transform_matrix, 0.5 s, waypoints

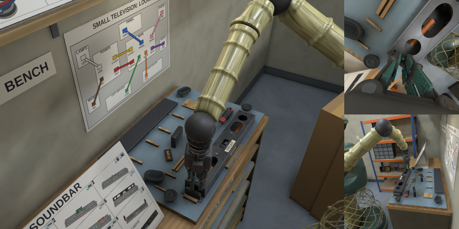R 680 60 88, 0 0 -100, -100 -4 0, 15. Base. Camera 631 727 897, 15 -77 -62, -98 -18 -1
matrix: 0.041 -0.999 -0.001 0.680 -0.999 -0.041 -0.003 0.060 0.002 0.001 -1.000 0.088; gripper: 0.015
base: 0.000 0.000 0.000

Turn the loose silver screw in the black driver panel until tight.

matrix: 0.568 -0.823 -0.003 0.673 -0.823 -0.568 -0.002 0.057 0.000 0.004 -1.000 0.087; gripper: 0.014
